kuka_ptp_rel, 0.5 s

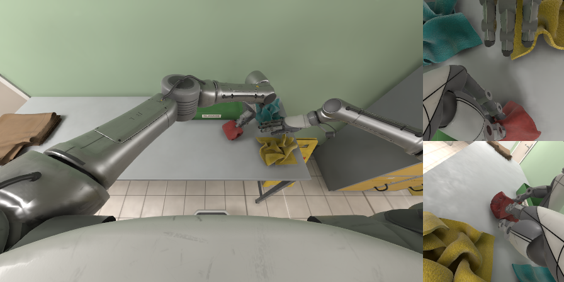R joints 28 75 -44 106 112 -50 -60, 526 -351 864, 1 12 -99, 21 97 12, 39, tips 30 105 101, 29 155 105, 5 166 110, -19 157 106. L joints 83 -4 -85 52 86 -79 10, 594 -147 871, -32 58 -75, -37 65 66, 2, tips 16 -38 135, 26 -55 136, 6 -58 136, -12 -51 131. Torso joints 769. Base. Head 0 57. Camera 126 -5 1454, 54 0 -84, 0 -100 0

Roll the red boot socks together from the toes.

R: PTP_REL {A1 -0.08, A2 0.00, A3 0.08, A4 -0.14, A5 0.15, A6 -0.05, A7 -0.23}
R: GRIP(38.9)
L: PTP_REL {A1 -4.91, A2 14.30, A3 0.17, A4 25.35, A5 -11.78, A6 12.37, A7 11.39}
L: GRIP(0.0)
